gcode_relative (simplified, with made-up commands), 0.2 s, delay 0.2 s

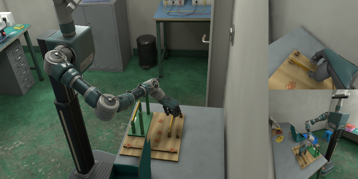R 555 94 871, 0 0 -100, 98 19 0, 25, tips 15 27 125, 24 67 125, 7 67 125, -10 40 66, -21 40 59. Base. Camera 956 -1072 1938, -38 72 -58, 91 40 -10

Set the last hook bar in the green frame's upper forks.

G91 G1 X0.1 Y-0.7 Z-4.3
